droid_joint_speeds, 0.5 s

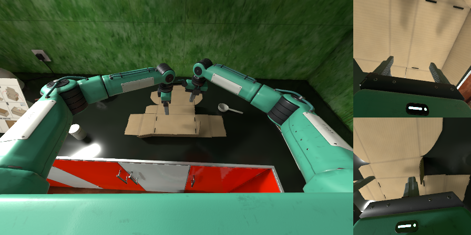R joints 70 23 -74 74 76 -84 48, 693 -90 102, 2 17 -99, 0 -99 -17, 0. L joints 78 18 -90 78 79 -83 -32, 654 47 94, 0 0 -100, -100 4 0, 101. Torso joints 709. Base. Head 0 52. Camera 132 -1 653, 61 0 -79, -1 -100 0

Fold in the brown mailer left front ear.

[0.06, 0.02, -0.11, 0.28, 0.02, -0.14, -0.93, 0.65, -0.04, 0.46, 0.08, 0.75, -0.01, 0.01, 0.27, 0.46, 0.000, 0.000, 0.000, 0.000, 0.00, 0.00]
